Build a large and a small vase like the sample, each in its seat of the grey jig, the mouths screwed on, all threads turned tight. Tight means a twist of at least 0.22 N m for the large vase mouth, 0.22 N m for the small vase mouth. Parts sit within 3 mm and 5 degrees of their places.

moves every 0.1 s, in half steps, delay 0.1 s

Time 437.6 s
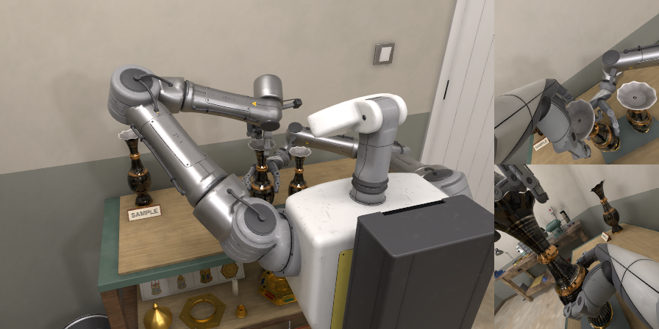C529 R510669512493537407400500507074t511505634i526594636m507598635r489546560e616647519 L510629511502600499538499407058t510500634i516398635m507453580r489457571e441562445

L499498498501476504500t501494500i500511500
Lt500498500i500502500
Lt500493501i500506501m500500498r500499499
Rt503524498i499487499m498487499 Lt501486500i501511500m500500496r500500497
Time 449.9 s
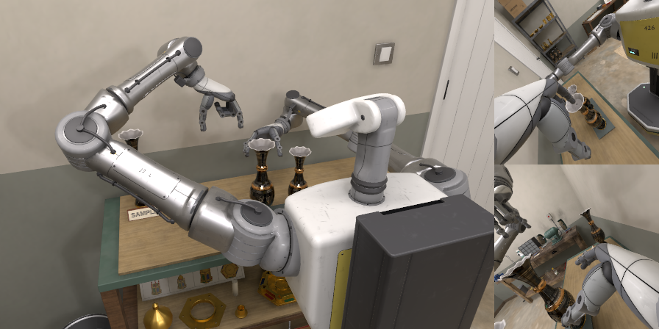C529 R512650542493537407400500507099t509493634i526609635m507609636r489543571e596631520 L479606497501600500402501479062t510503633i516395635m507453580r489456571e416582424

L478490487500488500500
L490494492500494500500
hold
hold
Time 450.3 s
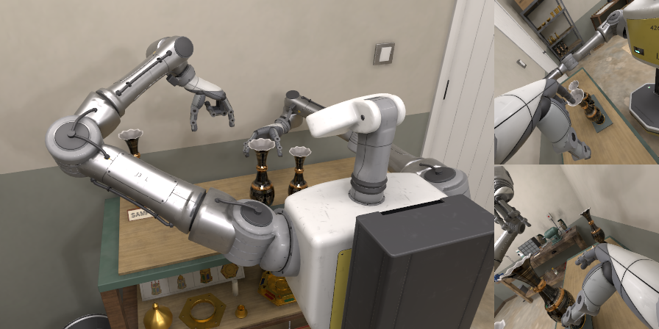C529 R512651542493537407400500507099t509493634i526609635m507609636r489543571e595631520 L475604495501600500404500472062t510503633i516395635m507453580r489456571e414582417

hold
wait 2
R503496497 L504498499
hold
hold
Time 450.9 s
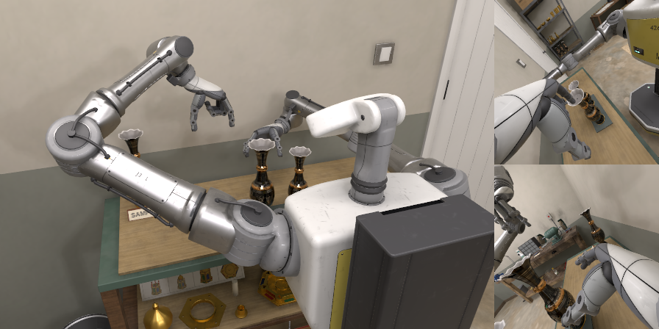C529 R512650542493537407400500507099t509493634i526609635m507609636r489543571e595631520 L475604496500600500404500472062t510503633i516395635m507453580r489456571e414582418

hold
hold
hold
hold
